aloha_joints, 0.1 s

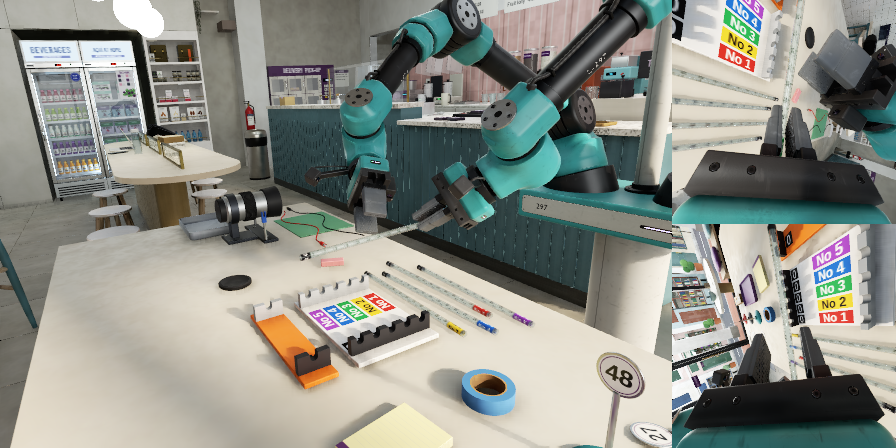R joints -6 56 72 50 30 158, 798 -54 152, 44 68 -59, -6 -63 -77, 38. L joints -9 51 90 91 16 112, 715 -12 142, 55 -61 -57, -1 -69 72, 9. Camera 1208 524 356, -49 -83 -28, -85 52 -6
[-0.162, 0.894, 1.570, 1.582, 0.286, 1.951, 0.09, -0.105, 0.971, 1.256, 0.865, 0.531, 2.760, 0.41]

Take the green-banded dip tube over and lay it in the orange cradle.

[-0.162, 0.894, 1.570, 1.582, 0.286, 1.951, 0.00, -0.109, 1.006, 1.218, 0.861, 0.531, 2.767, 0.41]
